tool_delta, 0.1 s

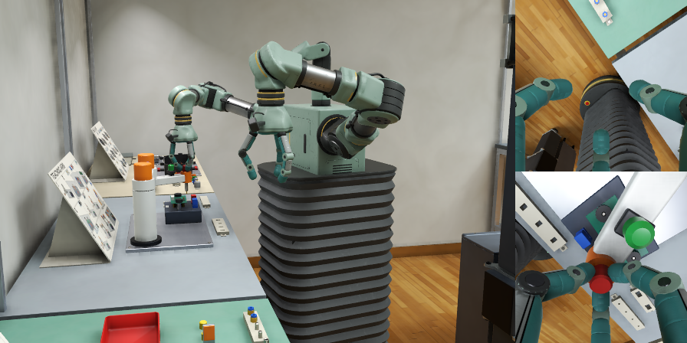R -257 332 1909, 2 100 0, -58 1 82, 16, tips 0 -15 146, 13 8 146, -15 8 146. L 28 223 1188, 0 100 0, -100 0 -10, 62, tips 0 38 146, 34 -19 147, -34 -19 147. Base. Camera 522, 0 18 98, 100 1 0

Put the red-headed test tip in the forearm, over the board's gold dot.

R524524500499501489485t500519489i479485484m521487487 L500501500500500500499t500500500i500500499m500501500 B500500500
